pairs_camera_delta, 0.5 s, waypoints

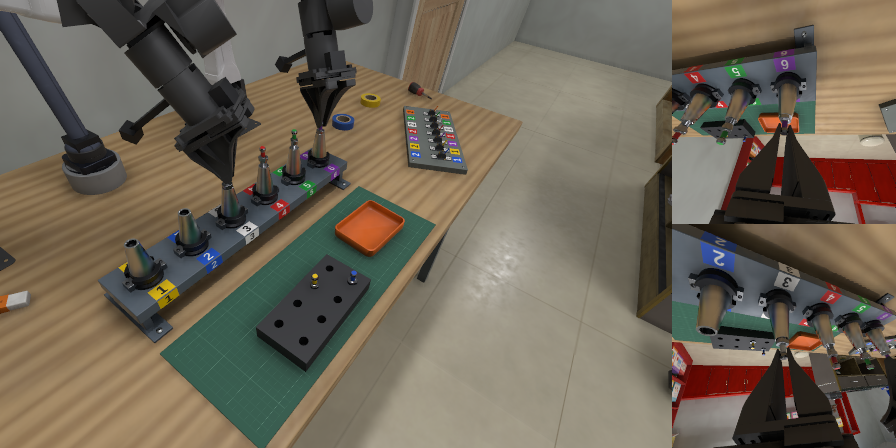R -169 -75 534, 48 65 59, 3 -69 73, 10. L -30 -201 685, 15 92 37, 84 -31 44, 9. Camera 472, 9 -72 -69

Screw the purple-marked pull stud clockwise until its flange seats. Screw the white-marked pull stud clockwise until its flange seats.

R: rotation rx=-3.9 ry=+32.5 rz=+30.6 grip=-10 | L: position x=+1 y=+0 z=+1 rotation rx=-4.7 ry=+34.6 rz=+33.0 grip=-9
